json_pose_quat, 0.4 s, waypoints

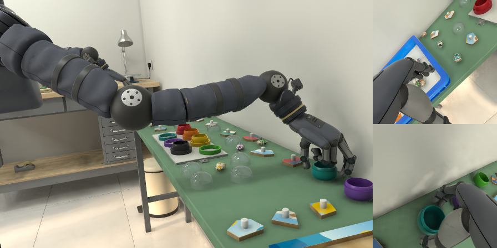R 649 -604 26, 16 6 -98, 34 -94 0, 65, tips 15 7 125, 24 87 126, 7 87 125, -10 40 66, -21 39 60. L 470 310 135, 0 0 -100, -91 42 0, 96, tips 15 12 123, 21 -106 124, 4 -106 125, -13 -107 122, -28 -104 102. Base. Camera 63 -1027 301, 47 85 -22, 86 -50 -8
{"right": {"position": [0.649, -0.604, 0.026], "rotation": [0.015, -0.981, -0.174, -0.085], "gripper": 0.065, "thumb": [0.015, 0.007, 0.125], "index": [0.024, 0.087, 0.126], "middle": [0.007, 0.087, 0.125], "ring": [-0.010, 0.040, 0.066], "little": [-0.021, 0.039, 0.060]}, "left": {"position": [0.470, 0.310, 0.135], "rotation": [0.002, -0.538, 0.843, 0.000], "gripper": 0.096, "thumb": [0.015, 0.012, 0.123], "index": [0.021, -0.106, 0.124], "middle": [0.004, -0.106, 0.125], "ring": [-0.013, -0.107, 0.122], "little": [-0.028, -0.104, 0.102]}, "base": [0.000, 0.000, 0.000]}

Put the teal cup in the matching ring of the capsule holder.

{"right": {"rotation": [0.017, -0.980, -0.176, -0.086], "gripper": 0.054, "thumb": [0.015, 0.012, 0.125], "index": [0.024, 0.081, 0.126], "middle": [0.007, 0.080, 0.125]}}
